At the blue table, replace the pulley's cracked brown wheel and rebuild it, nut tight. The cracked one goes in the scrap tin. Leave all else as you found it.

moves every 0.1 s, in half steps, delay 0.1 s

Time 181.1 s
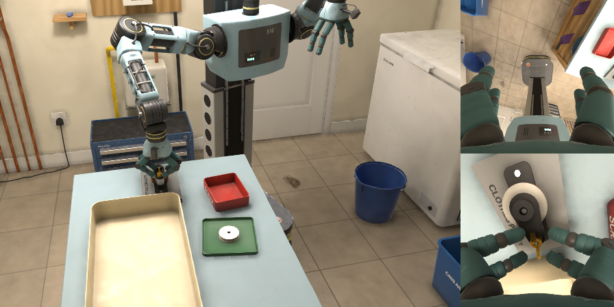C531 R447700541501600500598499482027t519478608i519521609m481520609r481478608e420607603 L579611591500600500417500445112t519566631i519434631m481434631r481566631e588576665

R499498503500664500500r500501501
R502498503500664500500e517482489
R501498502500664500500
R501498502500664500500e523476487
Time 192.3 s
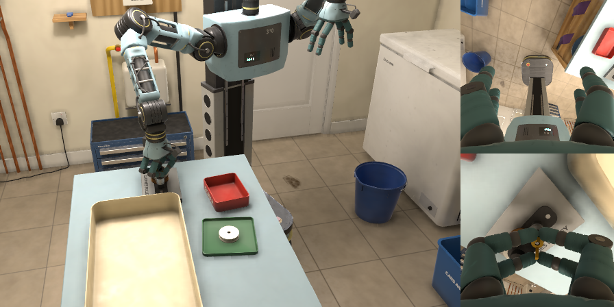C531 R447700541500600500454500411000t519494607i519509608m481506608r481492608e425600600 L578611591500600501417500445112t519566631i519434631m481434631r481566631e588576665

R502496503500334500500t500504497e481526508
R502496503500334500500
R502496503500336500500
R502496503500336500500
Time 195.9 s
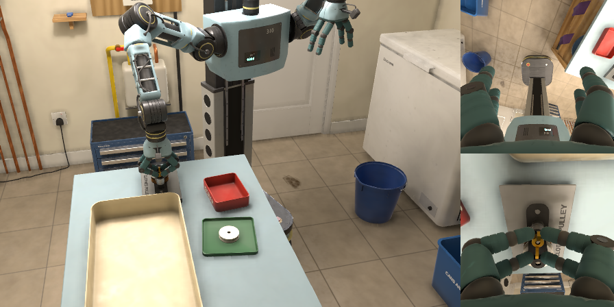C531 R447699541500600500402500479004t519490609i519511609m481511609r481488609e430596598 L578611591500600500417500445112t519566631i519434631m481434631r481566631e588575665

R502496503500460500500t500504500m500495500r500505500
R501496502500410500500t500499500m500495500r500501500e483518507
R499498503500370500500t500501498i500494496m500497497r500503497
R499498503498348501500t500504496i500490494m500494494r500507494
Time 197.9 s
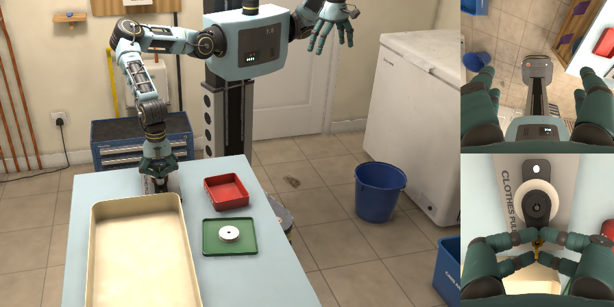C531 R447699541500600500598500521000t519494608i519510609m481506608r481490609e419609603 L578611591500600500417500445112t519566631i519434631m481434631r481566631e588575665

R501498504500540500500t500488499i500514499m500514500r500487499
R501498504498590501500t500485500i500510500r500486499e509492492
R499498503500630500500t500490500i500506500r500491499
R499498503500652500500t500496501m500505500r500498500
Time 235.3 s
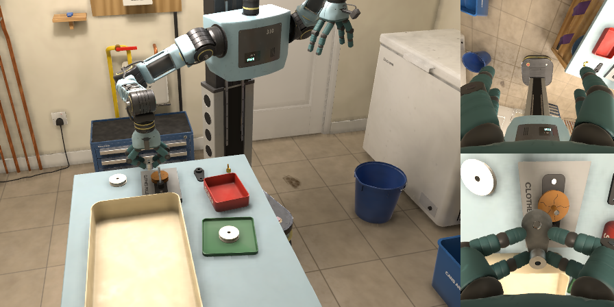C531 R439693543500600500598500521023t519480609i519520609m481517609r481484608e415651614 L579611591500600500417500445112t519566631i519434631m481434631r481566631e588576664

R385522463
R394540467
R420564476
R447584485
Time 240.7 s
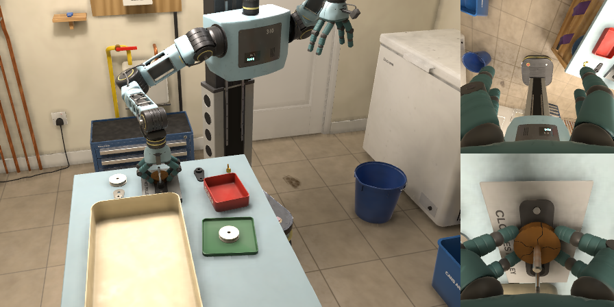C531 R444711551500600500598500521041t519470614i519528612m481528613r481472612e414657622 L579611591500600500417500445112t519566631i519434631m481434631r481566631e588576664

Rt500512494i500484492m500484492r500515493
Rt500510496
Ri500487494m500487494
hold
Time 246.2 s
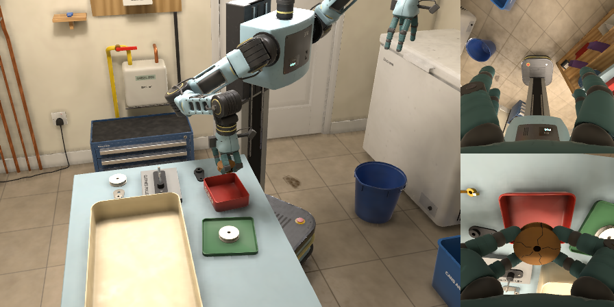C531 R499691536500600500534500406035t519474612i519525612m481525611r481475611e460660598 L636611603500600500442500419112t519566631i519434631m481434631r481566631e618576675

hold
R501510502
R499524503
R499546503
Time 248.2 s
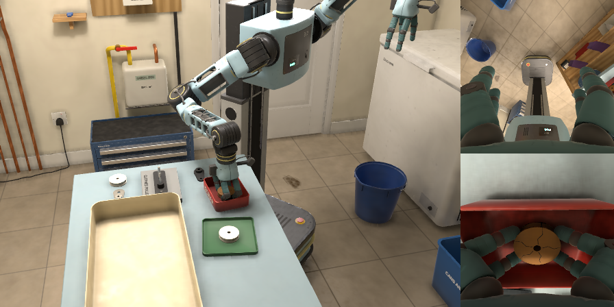C531 R498715536500600500534500406040t519471614i519528613m481527613r481473613e461664604 L635611603500600500442500419112t519566631i519434631m481434631r481566631e618576675

Rt500498502i500503503m500503503
Rm500502502r500497502
Rt500499499i500502501m500502501r500497501
Ri500502500m500502500
Rm500502500r500498500
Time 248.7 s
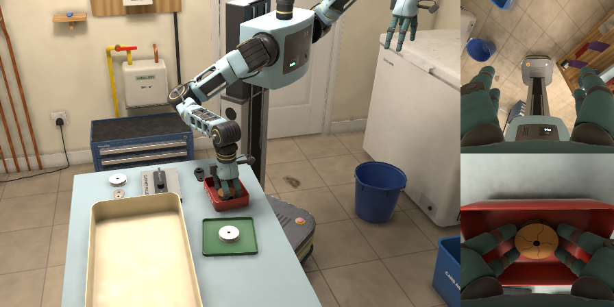C531 R499715536500600500534500406050t519466617i519533618m481532617r481467617e461664603 L635611603500600500442500419112t519566631i519434631m481434631r481566631e618576675

R499496503m500502500
R499478503i500501500
R499456503r500499500
R499440503
R499434503e493484486
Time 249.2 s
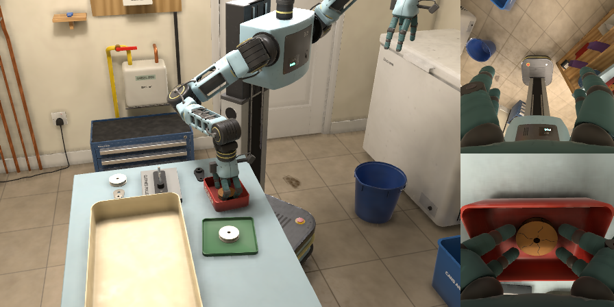C531 R498712536500600500534500406051t519466617i519534617m481534617r481466617e461664603 L635611603500600500442500419112t519566631i519434631m481434631r481566631e618576675

R500432500
R500430493t500498501i500502501m500502501r500498501
R503426469
R506426441t500498501i500502501m500502501r500498501
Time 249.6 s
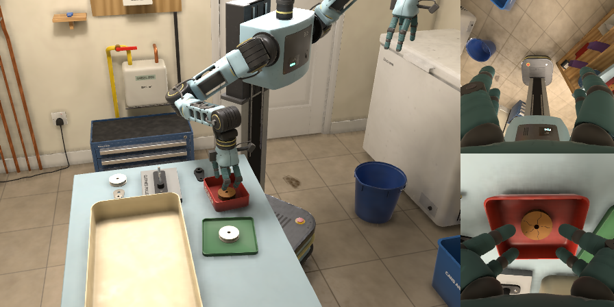C531 R498701536500600500534500406052t519466617i519534618m481534618r481466617e460662601 L635611603500600500442500419112t519566631i519434631m481434631r481566631e618576675

R509442408t500499501r500499501
R512462384
R514480369
R514492361
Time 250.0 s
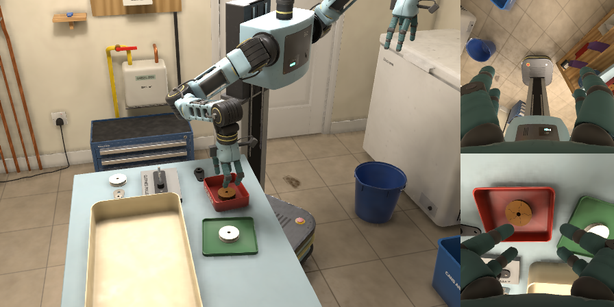C531 R499693526500600500534500406056t519464618i519536618m481536618r481464618e463658587 L635611603500600500442500419112t519566631i519434631m481434631r481566631e618576675

R514498361
R513506364
R511526382e551428414
R506548407
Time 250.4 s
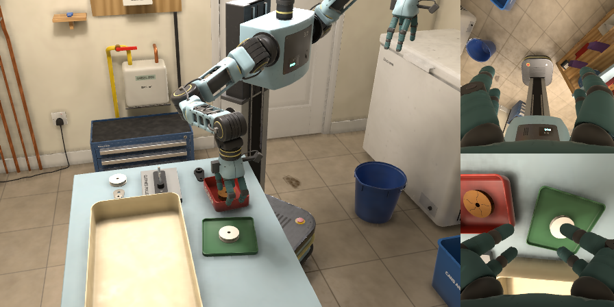C531 R502692502500600502534501406056t519464619i519536618m481536618r481464619e470649570 L635611603500600500442500419112t519566631i519434631m481434631r481566631e618576675

R501556440
R498550468
R497534488
R496518498
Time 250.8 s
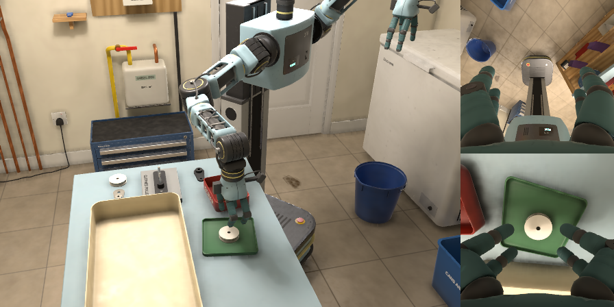C531 R503699490500600501534501406056t519464619i519536618m481536618r481464619e476641561 L635611602500600500442500419112t519566631i519434631m481434631r481566631e618576675

hold
hold
hold
hold
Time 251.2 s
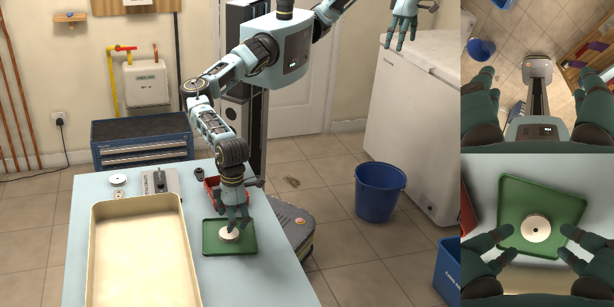C531 R503702489500600500534500406056t519464619i519536618m481536618r481464619e476641561 L635611603500600500442500419112t519566631i519434631m481434631r481566631e618576675

R493510504500498500500
R486522504
R486544504
R491558504
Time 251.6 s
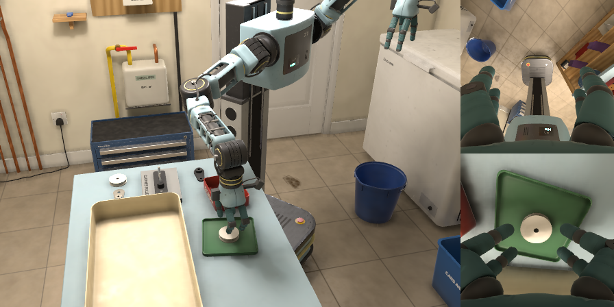C531 R502704489500600500534500406056t519464619i519536618m481536618r481464619e476641561 L635611603500600500442500419112t519566631i519434631m481434631r481566631e618576675

R495558503
R497548502
R497532502
R499518503t500508494i500493494m500493494r500508494
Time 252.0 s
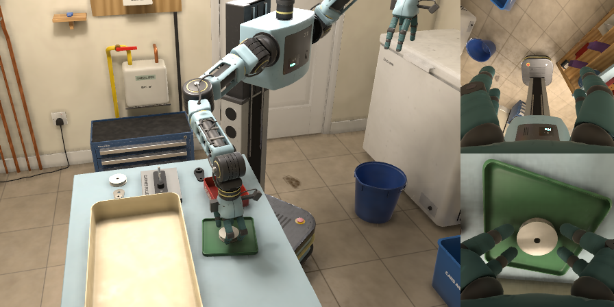C531 R501713489500600500534500406056t519464619i519536618m481536618r481464619e477641560 L635611603500600500442500419112t519566631i519434631m481434631r481566631e618576675

R499510503
R499506503i500493495m500493495
R499506506t500504496i500496496m500496496r500504496
R501504504t500501499i500497497m500499500r500501499
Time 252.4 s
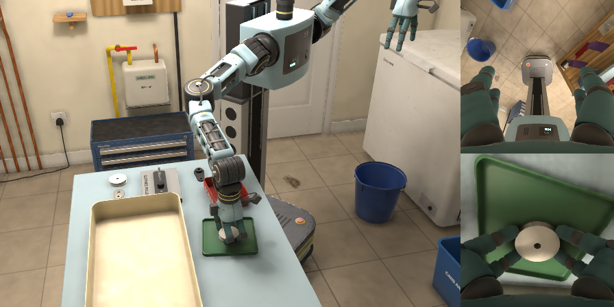C531 R501716489500600500534500406041t519471613i519529613m481529613r481471613e478641560 L635611603500600500442500419112t519566631i519434631m481434631r481566631e618576675

Rt500503500i500495499m500495499r500505499
Rt500506498i500490497m500489496r500510496
Rt500510496i500486495m500484493r500515494
Ri500486494
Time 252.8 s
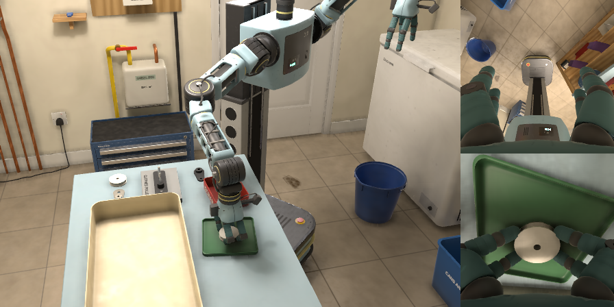C531 R501716489500600500534500406037t519473612i519527612m481527613r481473612e478641559 L635611603500600500442500419112t519566631i519434631m481434631r481566631e618576675

Rm500487494
Rt500507497
Ri500489495
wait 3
R498494504
R498488504
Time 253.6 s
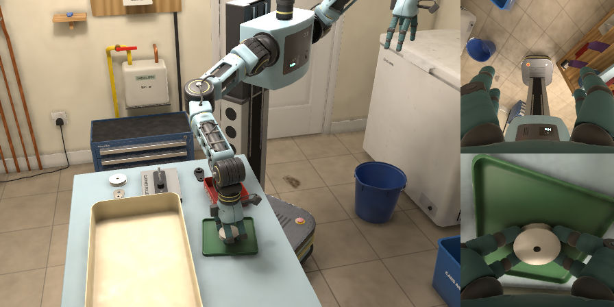C531 R501716489500600500534500406034t519475612i519525612m481525612r481474612e478641559 L635611603500600500442500419112t519566631i519434631m481434631r481566631e618576675

R499472506
R501450504500496500500
R501422504500476500500
R502398506500452500500
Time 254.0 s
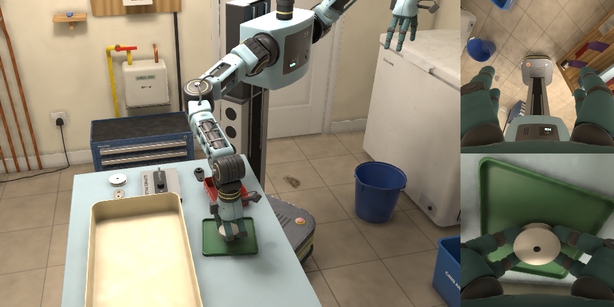C531 R501714489500600500535500406034t519475612i519525612m481525612r481474612e477642560 L635611603500600500442500419112t519566631i519434631m481434631r481566631e618576675

R505390516500426500500
R513396530500404500500e483498514
R526422555501386502500e478508522
R540448575499372503500e474516529
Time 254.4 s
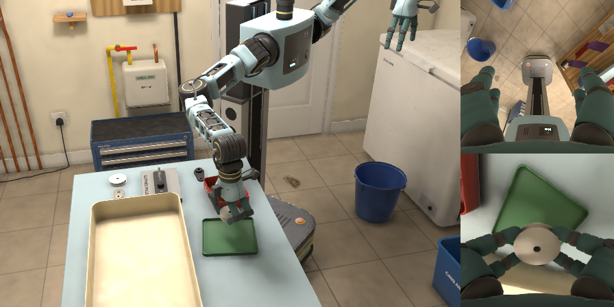C531 R502698490501600500563499423034t519475612i519525612m481525612r481474612e475642562 L635611603500600500442500419112t519566631i519434631m481434631r481566631e618576675

R550472594501364502500e470524539
R558486606501360502500e470526541
R560494609503362501500e473522539
R557498604503370501500e477518534
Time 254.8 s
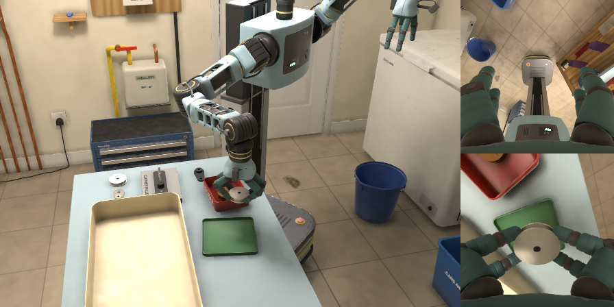C531 R509691503500600499598500482034t519475612i519525612m481525612r481474612e470646568 L635611603500600501442500419112t519566631i519434631m481434631r481566631e618576675

R548500588502392499500e483510525
R535500568502420499500
R523500542502450499500
hold
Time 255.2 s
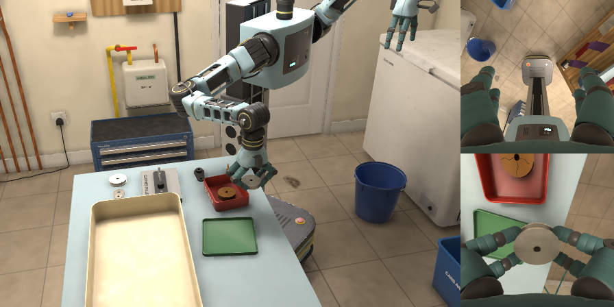C531 R517691516500600499590501543034t519475612i519525612m481525612r481474612e467648573 L635611603500600500442500419112t519566631i519434631m481434631r481566631e618576675

hold
R502498506
hold
hold
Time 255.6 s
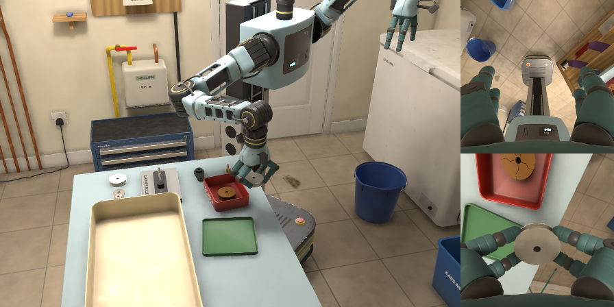C531 R519691519500600500585500553034t519475612i519525612m481525612r481474612e466648574 L635611603500600500442500419112t519566631i519434631m481434631r481566631e618576675

B499500499
B494499491
B485497475
B474496458
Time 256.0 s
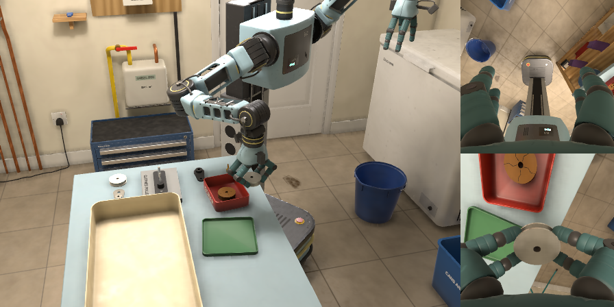C531 R515691520499600500586501551034t519475612i519525612m481525612r481474612e465648575 L634612601499600500440500420112t519566631i519434631m481434631r481566631e617576675

B465495444
B460494436
B459494433
B461495437
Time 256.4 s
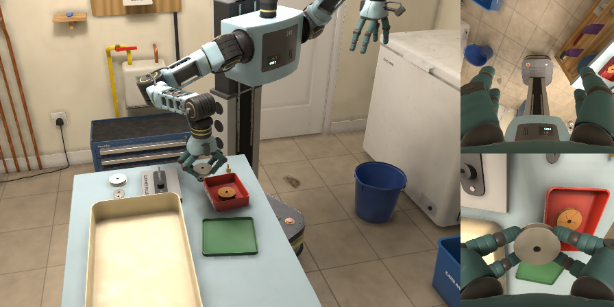C531 R475691534500600500593500536034t519475612i519525612m481525612r481474612e438649595 L605611594500600500427500431112t519566631i519434631m481434631r481566631e605575669

B466495445
B474496458
B484498475
hold
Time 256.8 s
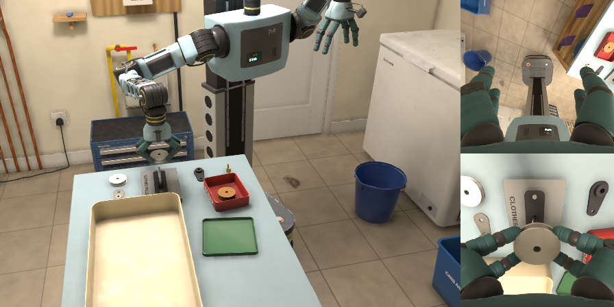C531 R444691552500600500598500521034t519475612i519525612m481525612r481474612e414648619 L581611592500600500418500443112t519566631i519434631m481434631r481566631e591576665

hold
hold
hold
hold
